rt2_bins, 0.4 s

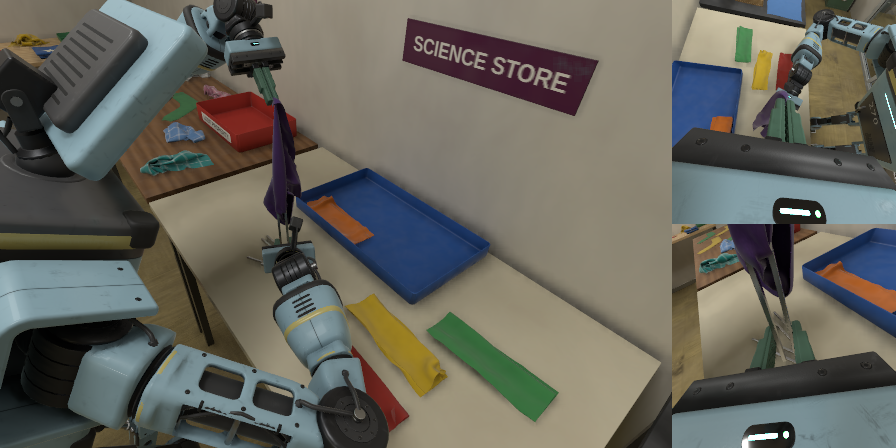R 493 -43 110, 43 82 -38, 88 -47 0, 22. L 526 17 443, -14 -75 -65, -98 19 0, 2. Base. Camera 119 -638 714, 53 58 -62, 75 -66 2

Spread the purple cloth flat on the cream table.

0 128 128 128 128 128 128 223 128 129 131 128 127 129 255 128 128 128
